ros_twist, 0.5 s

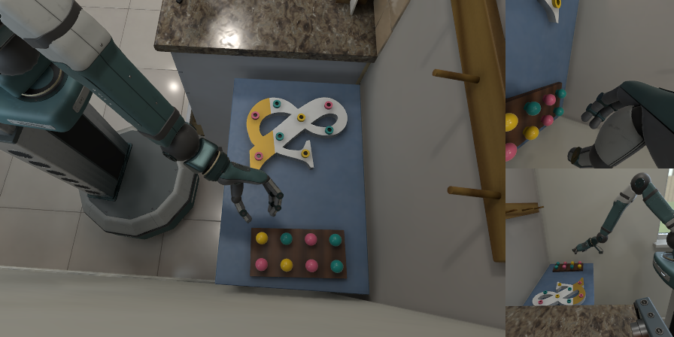R 626 -230 179, 37 -72 -59, 89 46 0, 39, tips 15 20 124, 24 74 125, 6 74 125. Base. Camera 633 -366 895, -5 31 -95, 99 16 0

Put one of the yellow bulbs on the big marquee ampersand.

twist: {linear: {x: -0.001, y: 0.000, z: -0.088}, angular: {x: 0.00, y: 0.00, z: 0.00}}
gripper: {position: 0.039}
thumb: {thumb_x: 0.000, thumb_y: 0.000, thumb_z: 0.000}
index: {index_x: 0.000, index_y: 0.000, index_z: 0.000}
middle: {middle_x: 0.000, middle_y: 0.000, middle_z: 0.000}
cmd_vel: {linear: {x: 0.000, y: 0.000}, angular: {z: 0.000}}
